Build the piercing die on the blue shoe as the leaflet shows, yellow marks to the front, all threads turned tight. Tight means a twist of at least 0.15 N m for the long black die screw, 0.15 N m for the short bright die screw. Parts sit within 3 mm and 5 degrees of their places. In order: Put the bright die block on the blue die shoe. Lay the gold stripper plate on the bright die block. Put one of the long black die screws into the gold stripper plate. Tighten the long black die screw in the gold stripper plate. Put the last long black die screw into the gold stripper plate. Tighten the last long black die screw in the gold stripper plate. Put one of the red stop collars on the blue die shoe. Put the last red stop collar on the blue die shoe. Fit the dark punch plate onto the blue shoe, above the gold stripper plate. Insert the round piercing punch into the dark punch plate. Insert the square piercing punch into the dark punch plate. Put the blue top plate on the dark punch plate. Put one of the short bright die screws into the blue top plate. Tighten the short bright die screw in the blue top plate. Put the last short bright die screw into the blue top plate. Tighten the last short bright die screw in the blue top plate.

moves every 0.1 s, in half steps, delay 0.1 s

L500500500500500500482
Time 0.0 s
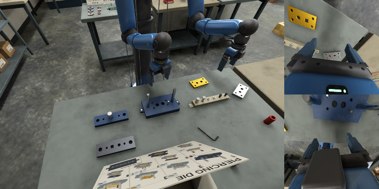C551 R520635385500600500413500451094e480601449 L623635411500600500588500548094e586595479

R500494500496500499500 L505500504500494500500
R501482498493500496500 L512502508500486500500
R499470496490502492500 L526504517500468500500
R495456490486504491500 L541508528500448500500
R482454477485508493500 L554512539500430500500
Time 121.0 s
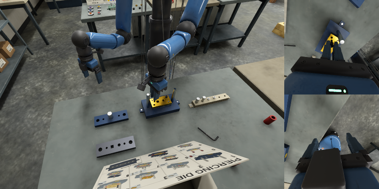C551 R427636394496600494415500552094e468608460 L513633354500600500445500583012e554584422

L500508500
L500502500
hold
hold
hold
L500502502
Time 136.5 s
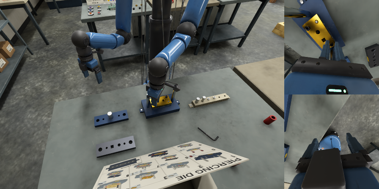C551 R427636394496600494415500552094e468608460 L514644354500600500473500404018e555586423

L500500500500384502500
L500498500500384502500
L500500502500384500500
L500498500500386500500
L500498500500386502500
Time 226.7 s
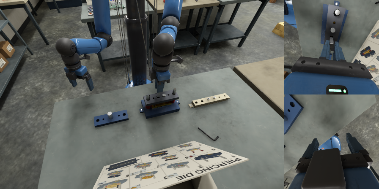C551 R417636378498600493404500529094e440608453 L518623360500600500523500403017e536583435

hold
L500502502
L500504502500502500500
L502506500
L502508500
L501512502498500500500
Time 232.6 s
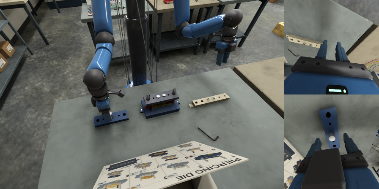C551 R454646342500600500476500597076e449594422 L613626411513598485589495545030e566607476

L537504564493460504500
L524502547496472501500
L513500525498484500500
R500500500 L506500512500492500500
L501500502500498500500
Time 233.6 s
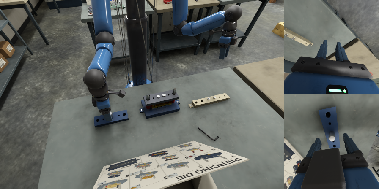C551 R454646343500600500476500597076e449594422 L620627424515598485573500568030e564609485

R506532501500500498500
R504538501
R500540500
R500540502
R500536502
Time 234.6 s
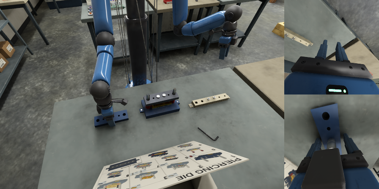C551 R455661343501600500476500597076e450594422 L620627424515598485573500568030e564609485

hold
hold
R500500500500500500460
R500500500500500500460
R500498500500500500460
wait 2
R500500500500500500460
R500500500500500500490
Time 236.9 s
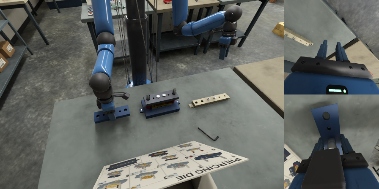C551 R461645343501600500477500597056e453594422 L620627424515598485573500568030e564609485

R564406507
R569408506
R576422509496500499500
R583436513492500498500
R594456522492500498500
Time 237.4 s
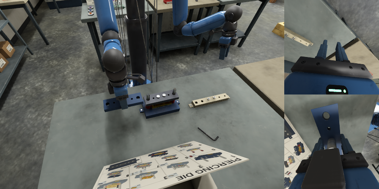C551 R480624345501600499477501597056e462591420 L620627424515598485573500568030e564609485

R600472527
R601480534499500498500
R600482538
R595486541500500498500
R587490543504500501500
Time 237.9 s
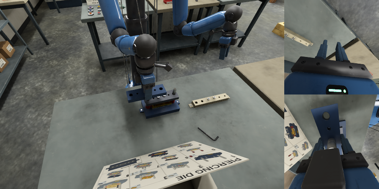C551 R508620353502600496477504597056e474589423 L621627424515598485573500568030e564609485

R567498538506500501500
R545506529505500503500
R523508516
R507506506
R500500502
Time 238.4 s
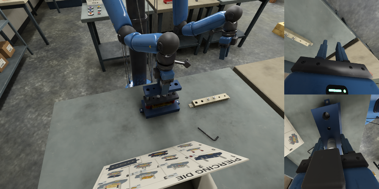C551 R522624360500600500477500597056e479588425 L621627424514598485573500568030e564609485

hold
hold
R499488504
hold
hold
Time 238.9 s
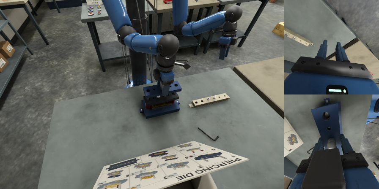C551 R522625360500600500477500597056e479588425 L621627424515598485573500568030e564609485

hold
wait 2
R499486504
R499486506
hold
hold
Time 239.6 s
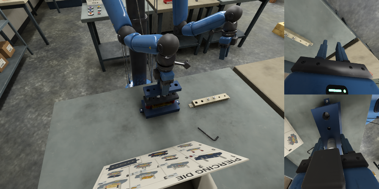C551 R522624361500600500477500597056e479588425 L621627424515598485573500568030e564609485

hold
R500492502
R500494502
R500496502
R499498504
R499500504500498500500
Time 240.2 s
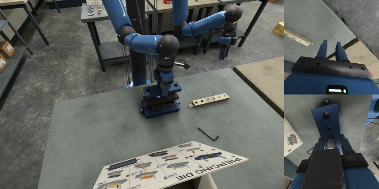C551 R522626361500600500477500597056e479589425 L621627424515598485573500568030e564609485

R501504502
R501508502
R499514504
R499520504
R500524502
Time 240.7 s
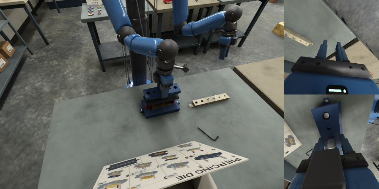C551 R522631361500600500476500597056e478590426 L620627424515598485573500568030e564609485

R501518502
R500510502
R499502504
R500496502
hold
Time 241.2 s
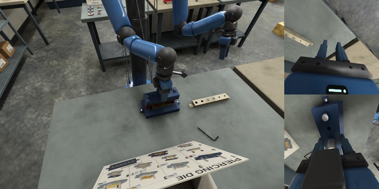C551 R522637361500600500477500597056e478590427 L620627424515598485573500568030e564609485

R501494502
hold
hold
R500500502500500500514
R500498502
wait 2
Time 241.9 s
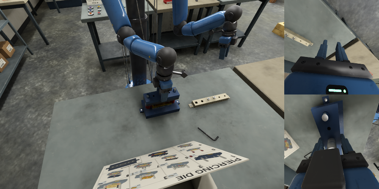C551 R522637361500600500477500597056e478590427 L620627424515598485573500568030e564608485

hold
hold
R500500502
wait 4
R500500500
hold
hold
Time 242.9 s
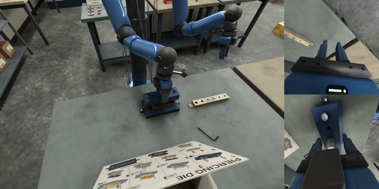C551 R522637361500600500477500597070e478590427 L620627424515598485573500568030e564609485

R500492500 L498502491500496502500
R498480500 L495504478499488504500
R498460500 L490510457501478506500
R498446500 L483516439500468508500
R491440496497498497500 L477518423502460511500
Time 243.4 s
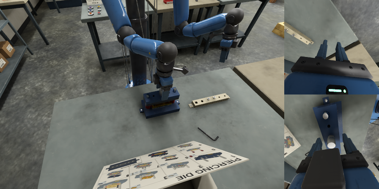C551 R522631361500600500477500597070e478590426 L619629417513598486564502577030e566608481

R479440491493496496500 L469520413501456513500
R458452486489490495500 L462522407502454511500
R436468483484484496500 L456522408502452511500
R416486481484480498500 L449520410502452511500
R404496482487476503500 L445520409502452511500
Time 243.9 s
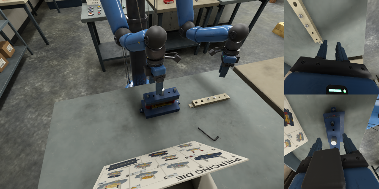C551 R511618357504599490467511594070e474592427 L609635392507600494525504597030e569602466

R399502485490476506500 L438522412502454509500
R398504489492476506500 L437524416503456507500
R397504495492476508500 L444528430503462507500
R395506500493474511500 L453532446503468507500
R396510507495474511500 L470532468501480504500
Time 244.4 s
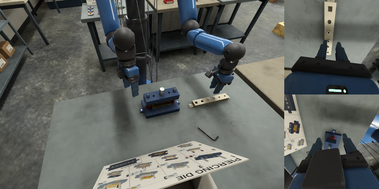C551 R482619354503598481446517582070e461599432 L593642370502600499484501599030e568593448

R394510513497474512500 L485526484500492502500
R396510517499472512500 L495516495
R398512522499472512500 L500506500
R401512526500474510500
R404512531502474511500 L500500500500498500500
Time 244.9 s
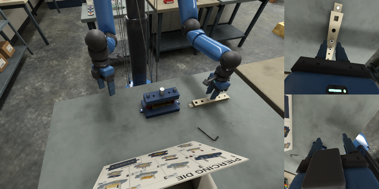C551 R450622359498598479423511563070e448604441 L590647367500600500478500597030e567590444

R407512536502472511500 L500500500
R410512541502472509500
R416512544504472509500
R422512546504474509500
R430512543503476507500
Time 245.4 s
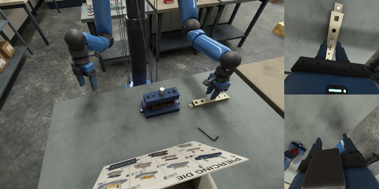C551 R426626371495598481408503540070e442607451 L590647367500600500477500597030e567590444

R444508536501480504500
R463506526501486504500
R480502516499492504500
R492502506
R498500501
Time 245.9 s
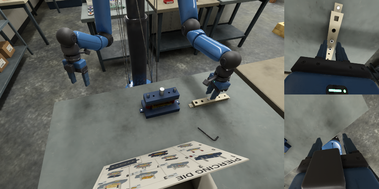C551 R417628377495598480404501529070e440608456 L590647367500600500477500597030e567590444

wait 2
L500502502
L500508502
L500516500
L500522500
L500524500
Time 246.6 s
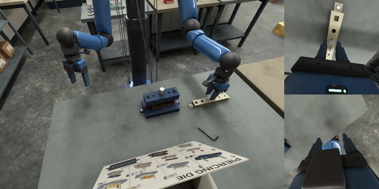C551 R417627377494598480404500529070e440608456 L590650367500600500477500597030e567590444

L500522500
L498514500
L498508500
L500504502
hold
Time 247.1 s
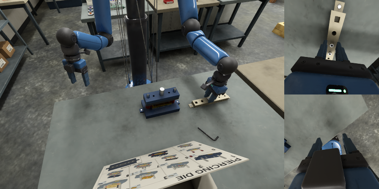C551 R417627377494598480404500529070e440608456 L590655367500600500477500597030e567590444

hold
hold
L500498500500500500470
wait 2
L500500500
hold
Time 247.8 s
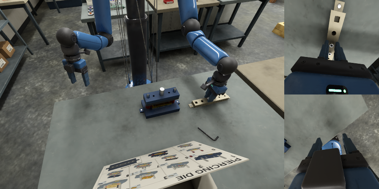C551 R417627377494598480404500529070e440608456 L590655367500600500477500597013e567590444

hold
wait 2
L500494500
L500488500
L500474500
L500460502
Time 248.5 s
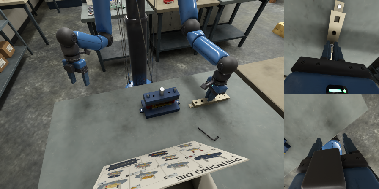C551 R417627377494598480404500529070e440608456 L590653367500600500477500597012e567590444

L498444501
L494434499500498500500
L481430495500494500500
L465430492500488500500
L445436487500482500500
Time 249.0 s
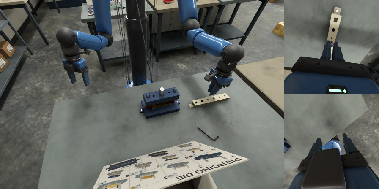C551 R417627377494598480404500529070e440608456 L587636366500600499474501596012e566590443

L429440486500478502500
L419444485500474502500
L417446487498472501500
L414448488487472501500
L412450488479472501500
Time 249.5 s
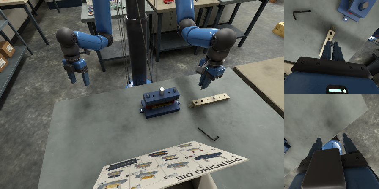C551 R417628377494598480404500529070e440608456 L566620362500600497452503587012e557589440

L409460493481472504500
L408472499486470507500
L407488503494470509500
L412502506503472507500
L431522507511478505500
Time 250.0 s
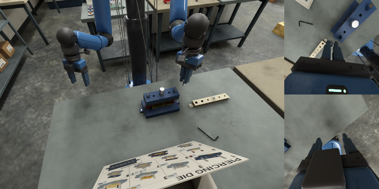C551 R417627377494598480404500529070e440608456 L541612362499599484429510570012e546590442

L451536507516484502500
L474544506518490500500
L490544506516496500500
L497534503510500500500
L500520502
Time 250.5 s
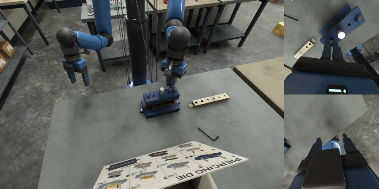C551 R417627377494598480404500529070e440608456 L531623363500600499422500562012e542588439

L500508500
L500502500
hold
hold
hold
L502502500
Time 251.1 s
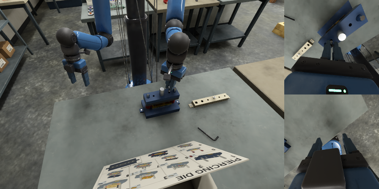C551 R417627377494598480404500529070e440608456 L531625363500600500422500562012e543588440

L502504500
L501506502500500498500
L500508502
L500510500
L500512500
